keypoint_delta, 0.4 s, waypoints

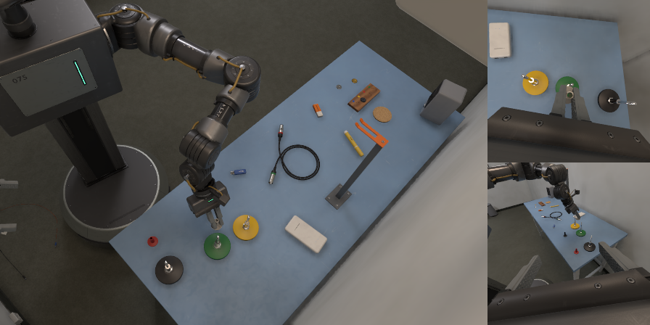R -483 879 317, 88 43 20, 29 -15 -95, 110. L 8 1079 353, 29 85 -45, -84 0 -54, 11. Camera 1252, 7 89 46, 100 -8 0

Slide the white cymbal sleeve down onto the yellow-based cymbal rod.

R500500500 L560517545518502511506501510
